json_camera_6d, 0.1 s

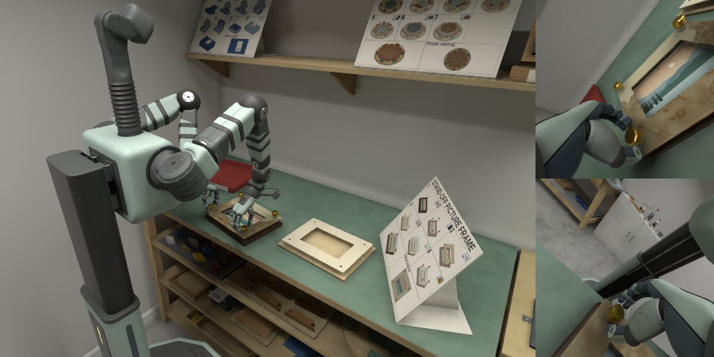R -87 175 1220, 0 90 44, -74 29 -61, 36, tips 12 15 104, 19 64 105, 5 63 105, -8 34 55. L -231 106 1362, 1 90 44, -58 37 -73, 36, tips 12 -15 104, 20 -63 106, 5 -63 105, -8 -34 55. Base. Camera 1617, -1 -90 -43
{"right": {"position": [-0.087, 0.175, 1.220], "rotation": [0.673, 0.322, -0.666, -0.740, 0.294, -0.605], "gripper": 0.036, "thumb": [0.012, 0.015, 0.104], "index": [0.019, 0.064, 0.105], "middle": [0.005, 0.063, 0.105], "ring": [-0.008, 0.034, 0.055]}, "left": {"position": [-0.231, 0.106, 1.362], "rotation": [0.814, 0.249, -0.524, -0.581, 0.365, -0.728], "gripper": 0.036, "thumb": [0.012, -0.015, 0.104], "index": [0.020, -0.063, 0.106], "middle": [0.005, -0.063, 0.105], "ring": [-0.008, -0.034, 0.055]}, "base": [0.000, 0.000, 0.000]}

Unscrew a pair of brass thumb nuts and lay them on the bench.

{"right": {"position": [-0.086, 0.174, 1.220], "rotation": [0.578, 0.356, -0.735, -0.816, 0.253, -0.520], "gripper": 0.036, "thumb": [0.012, 0.015, 0.104], "index": [0.019, 0.065, 0.105], "middle": [0.005, 0.063, 0.105], "ring": [-0.008, 0.034, 0.054]}, "left": {"position": [-0.232, 0.107, 1.361], "rotation": [0.737, 0.299, -0.606, -0.676, 0.324, -0.662], "gripper": 0.036, "thumb": [0.012, -0.015, 0.104], "index": [0.020, -0.064, 0.106], "middle": [0.005, -0.063, 0.105], "ring": [-0.008, -0.034, 0.056]}, "base": [0.000, 0.000, 0.000]}
